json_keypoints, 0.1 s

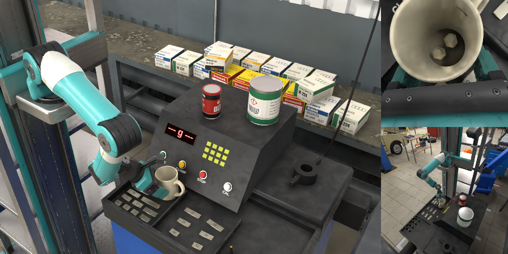R 517 37 47, 43 55 -71, 79 -62 0, 76. Camera 1184 -689 1021, -48 65 -59, 81 59 -1
{"arm": {"points": [465.3, -29.7, 132.4, 479.6, 66.2, 47.0, 555.1, 6.9, 47.0]}}

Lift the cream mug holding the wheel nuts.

{"arm": {"points": [465.3, -29.8, 139.2, 483.5, 63.0, 53.8, 551.3, 10.0, 54.0]}}
